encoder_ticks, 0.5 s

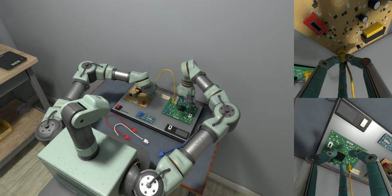R joints 105 27 -95 81 -116 115 106, 561 -153 976, 0 0 -100, 1 100 0, 36, tips 0 -26 147, 22 13 147, -23 13 147. L joints 96 22 -97 96 -147 92 140, 634 71 914, 56 1 -83, 3 100 3, 4, tips 0 14 148, 4 -6 147, -7 -6 147. Torso joints 279. Base. Camera -172 -312 1744, 63 33 -71, 47 -88 1
3244,2357,966,2967,732,3359,3251,36,0,-26,147,22,13,147,-23,13,147,3138,2298,942,3141,379,3092,3639,4,0,14,148,4,-6,147,-7,-6,147,279,0,0,2048

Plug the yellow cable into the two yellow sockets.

3243,2354,965,2959,732,3359,3245,36,0,-26,146,22,13,147,-23,13,147,3107,2296,934,3138,358,3078,3656,17,0,-25,122,4,14,136,9,13,131,278,0,0,2048
